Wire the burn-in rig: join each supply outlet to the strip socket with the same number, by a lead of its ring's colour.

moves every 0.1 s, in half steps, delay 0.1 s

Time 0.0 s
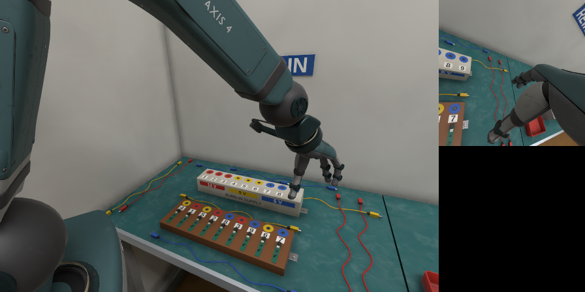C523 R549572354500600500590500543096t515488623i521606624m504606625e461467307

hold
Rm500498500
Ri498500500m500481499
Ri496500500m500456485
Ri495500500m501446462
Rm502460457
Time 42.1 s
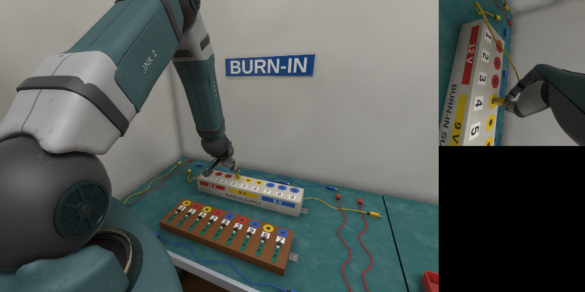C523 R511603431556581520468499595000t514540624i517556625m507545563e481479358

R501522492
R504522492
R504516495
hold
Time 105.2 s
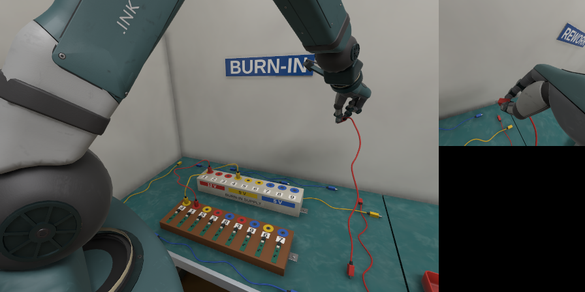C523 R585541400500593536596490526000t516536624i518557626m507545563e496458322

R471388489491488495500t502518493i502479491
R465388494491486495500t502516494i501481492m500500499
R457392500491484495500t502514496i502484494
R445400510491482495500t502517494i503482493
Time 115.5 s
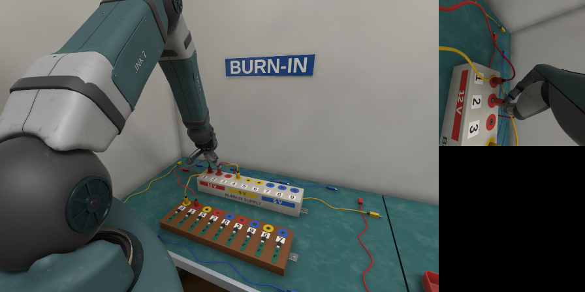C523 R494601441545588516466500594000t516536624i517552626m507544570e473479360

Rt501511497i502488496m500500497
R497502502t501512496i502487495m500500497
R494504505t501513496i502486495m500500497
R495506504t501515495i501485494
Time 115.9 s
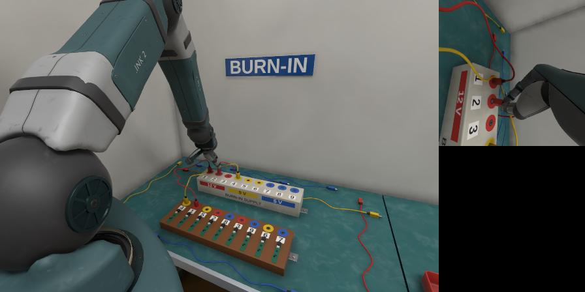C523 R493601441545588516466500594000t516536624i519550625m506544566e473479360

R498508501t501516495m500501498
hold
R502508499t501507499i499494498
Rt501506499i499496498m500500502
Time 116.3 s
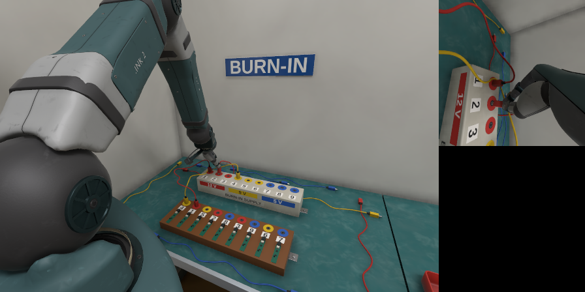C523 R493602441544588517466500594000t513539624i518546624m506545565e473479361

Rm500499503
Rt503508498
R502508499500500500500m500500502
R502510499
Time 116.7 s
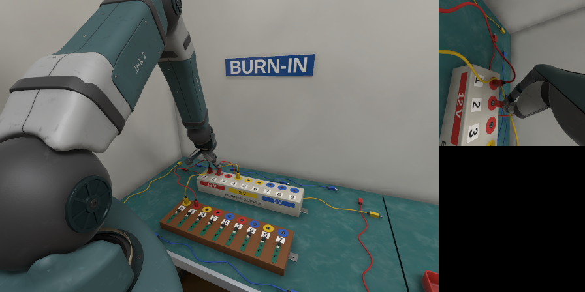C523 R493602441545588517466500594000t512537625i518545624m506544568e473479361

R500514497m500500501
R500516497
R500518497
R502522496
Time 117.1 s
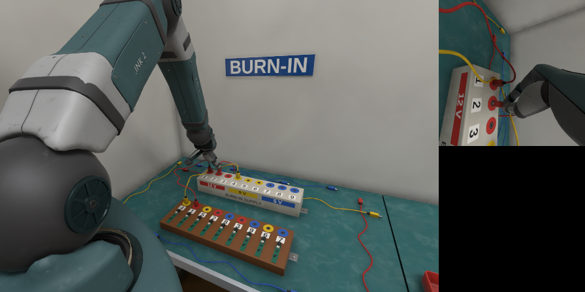C523 R493603441545588517466500594000t512537625i518545624m506544569e473480361

R503516500i501496499
R502508499
R502506499
R503506500
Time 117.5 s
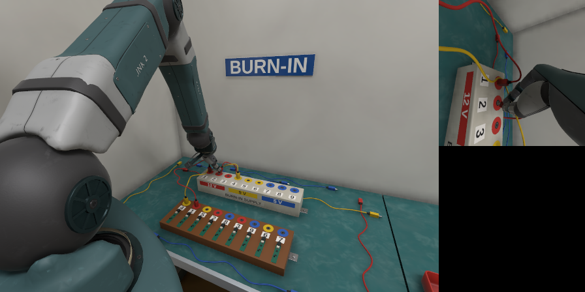C523 R493605441545588517466500594000t513538624i518547624m506544569e473481362

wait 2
R504502502
R504500502
Rt503504499i500500499m500500502
Rt503497500i499509501m500500504
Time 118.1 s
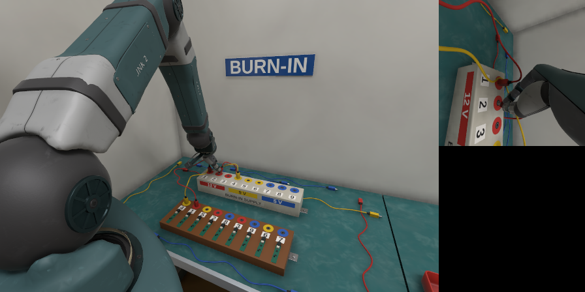C523 R493605441545588516466500594000t513538624i518548624m506544569e473481362

R503500500t503493500i498515501m500500505
Rt502492500i498515501
Ri497511501
Ri499504500
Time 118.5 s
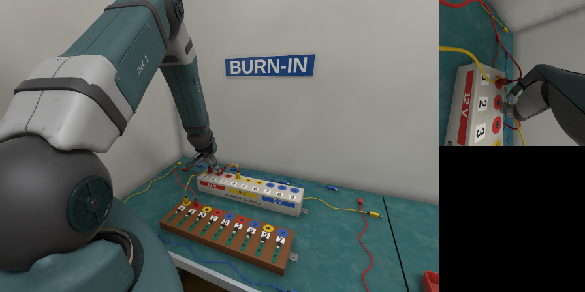C523 R493605441545588516466500594007t515531624i516563625m506544574e473481362

R498498501
Ri500499500
R499492498
R500486497
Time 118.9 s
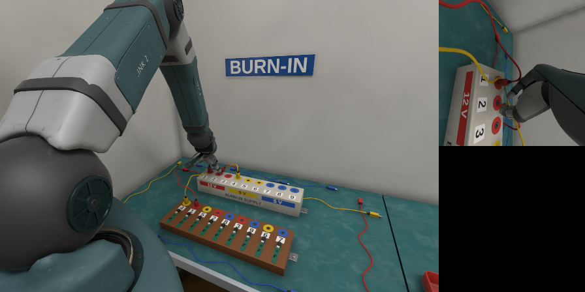C523 R493604441545588516466500594009t515530624i515563625m506544574e473481362

hold
hold
R502500499
hold
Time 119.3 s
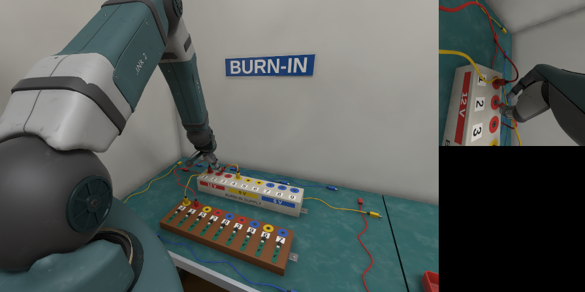C523 R493603440545588516466500594008t515530624i515563625m506544574e473480361

Rt500497500i500504500
hold
hold
hold
R500496500
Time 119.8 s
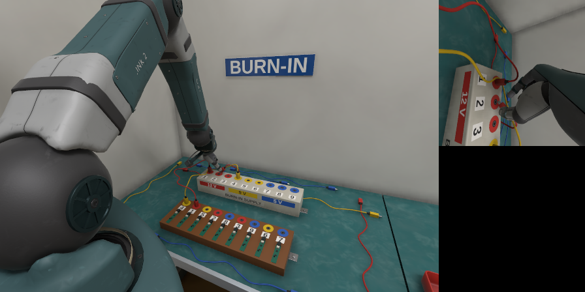C523 R493603440545588516466500594013t515527624i515567625m506544574e473480361

R493480498500498500500
R485460494t500499500
R484446492500498500500
R486440495500498500500
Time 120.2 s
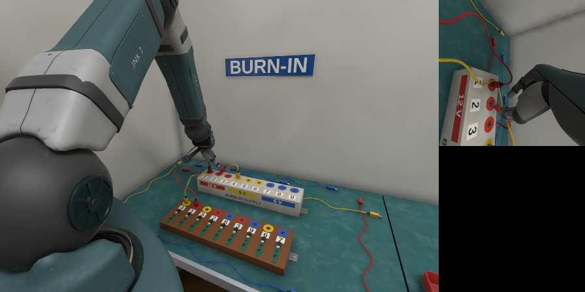C523 R491596440544588517465500594014t515527624i515567625m506544574e471474357

R493442498500502503500
R499444498502506506500
R503442500505514514500
R503442500509522521500
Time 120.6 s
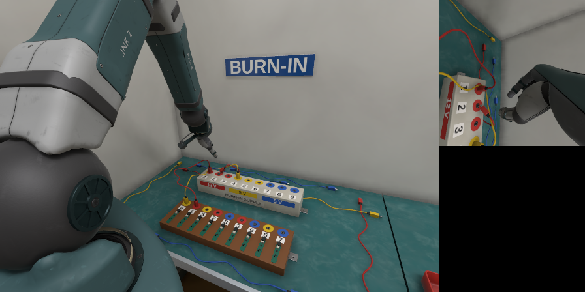C523 R490584439541590517469496595014t515526624i515567625m506544574e470467350

R503442500511526524500
R500444503511526524500
R493450508512524526500
R487460513511524527500
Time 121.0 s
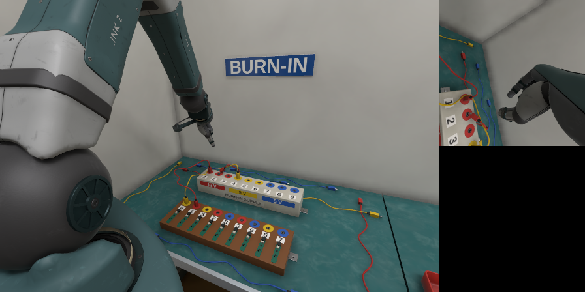C523 R489572440527594518489484598014t515526624i515567625m506544574e469461344

R478470520511522527500
R471480528512520529500
R461490535513520530500
R455500540513518530500
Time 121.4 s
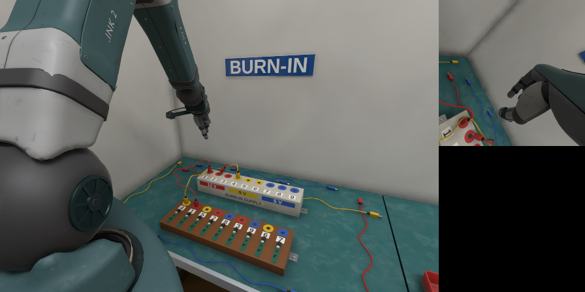C523 R482567446510597523509476597014t515526624i515567625m506544574e467461344

R452510540512516531500
R452514540512516531500
R453520537512516531500
R455526537512516531500
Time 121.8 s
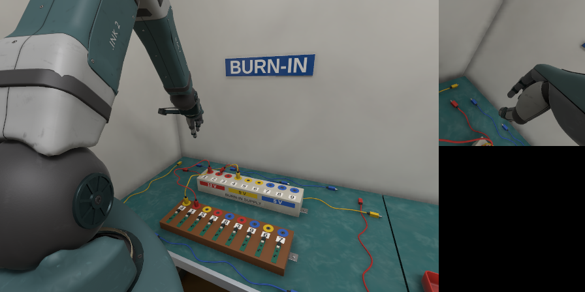C523 R472570454492595531527472592014t515526624i515567625m506544574e465466350

R457530536510516533500
R459534535510516533500
R457536533510516533500
R459536532510514533500
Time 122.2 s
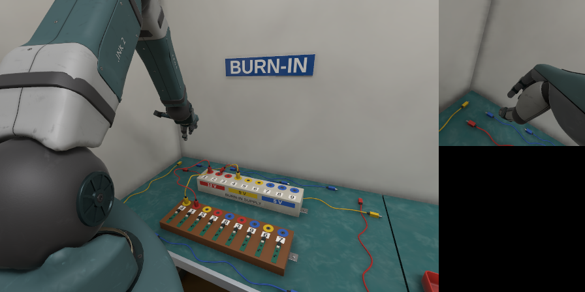C523 R462577462474588540544474586014t515526624i515567625m506544574e463473357

R465538530509516531500
R470542523507516532500
R478546517509516534500
R484550512509516534500
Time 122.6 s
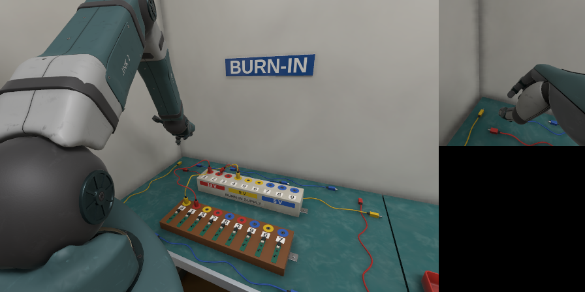C523 R455585468459577548559482579014t515526624i515567625m506544574e461483364

R491558507507516532500
R497560502507516532500
R502564499507518532500
R503568498508516529500
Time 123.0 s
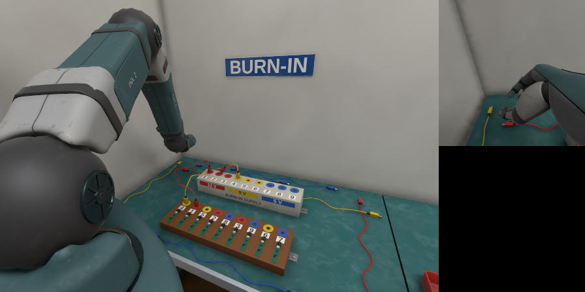C523 R453598469449563558571494570014t515526624i515567625m506544574e460494371

R503580498504512522500
R502590499503506513500
R502580499
R502556499
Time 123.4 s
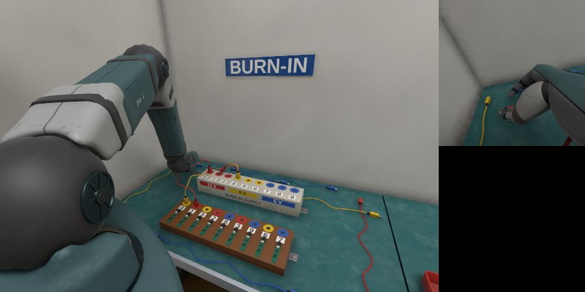C523 R453615469446556562576500566014t515526624i515567625m506544574e460509376

R502528499
hold
R502500499500500500500
hold
R501500502
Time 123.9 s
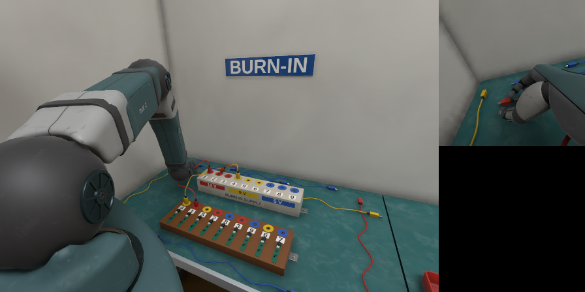C523 R453618469446556563576500566014t515526624i515567625m506544574e460513376

R505508516
R508516529
R507520532500502500500
R506522528
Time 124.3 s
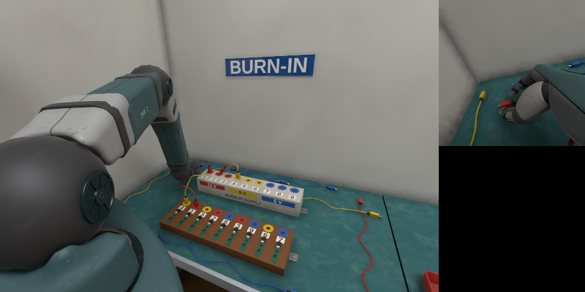C523 R454621474446556563576500565014t515526624i515567625m506544574e461518377

R505522516
R504520505
R502514499
hold
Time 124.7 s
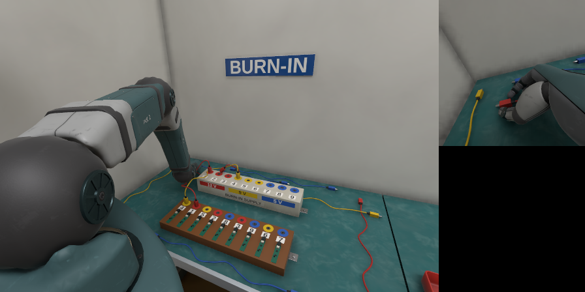C523 R455625476446556563576500565014t516526624i516567625m506544574e461523378

hold
Rt499504500i500495500
hold
Rt499505500i500494500
Rt499505500i500493499
